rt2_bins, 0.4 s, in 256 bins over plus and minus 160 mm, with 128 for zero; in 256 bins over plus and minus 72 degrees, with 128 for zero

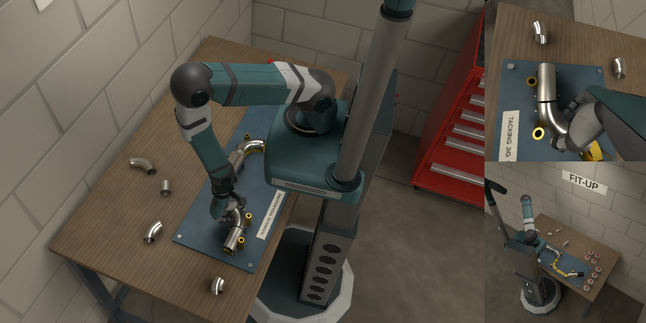R 231 154 909, -47 -37 -80, 63 49 -60, 28, tips 15 17 124, 15 76 125, 6 43 74. Base. Camera 14 849 2162, 16 -58 -80, -96 -27 0

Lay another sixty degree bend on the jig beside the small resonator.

0 137 130 169 128 129 122 181 128 128 128 128 128 128 128 128 128 128 128 128
